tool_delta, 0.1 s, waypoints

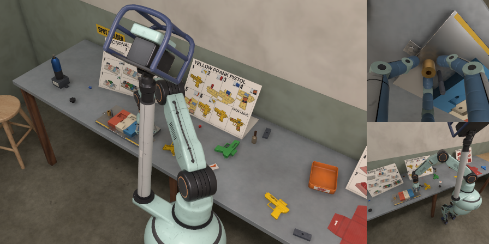R -195 1413 1418, 0 100 0, -89 0 45, 33, tips 0 -24 146, 21 12 146, -21 12 146. Base. Camera 1444, 0 68 73, 100 0 0

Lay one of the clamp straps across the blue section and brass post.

R500500501500501500506t500497500i502501500m498501500 B501500500
